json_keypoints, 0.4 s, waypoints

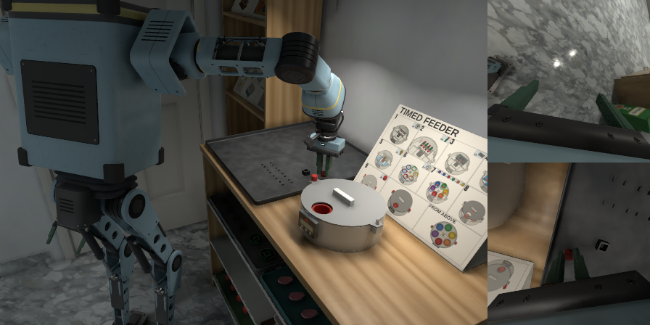R 239 -649 842, -1 -2 -100, 28 96 -3, 17. L -17 320 458, -62 17 -76, -26 87 41, 110. Base. Camera -857 -769 1454, 83 30 -47, 34 -94 -1
{"right": {"points": [240.4, -646.0, 961.9, 233.7, -666.3, 842.4, 244.0, -631.1, 841.5]}, "left": {"points": [57.6, 300.0, 550.0, -34.4, 377.1, 485.0, -0.1, 263.6, 431.7]}, "base": [0.0, 0.0, 0.000]}

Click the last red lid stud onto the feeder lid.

{"right": {"points": [222.4, -656.6, 1041.5, 216.4, -673.2, 921.9, 224.7, -644.8, 921.2]}, "left": {"points": [57.6, 300.3, 549.6, -34.3, 377.4, 484.7, 0.0, 263.9, 431.4]}, "base": [-0.1, 0.0, 0.000]}
